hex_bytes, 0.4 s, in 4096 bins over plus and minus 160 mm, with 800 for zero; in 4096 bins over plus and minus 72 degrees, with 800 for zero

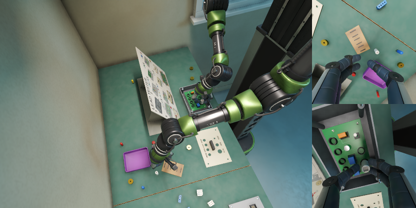R 180 872 543, 4 100 1, 100 -4 8, 19, tips 0 -18 145, 12 18 146, -12 18 146. L -47 813 199, 2 100 1, -76 2 -65, 15, tips 0 16 146, 12 -16 147, -12 -15 147. Base. Camera 926, -8 85 52, 100 9 0

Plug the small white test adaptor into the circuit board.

800800800800800800D758008008008008008008008008008429779B47FC8058A8E0C800800800800800800800800800800800800
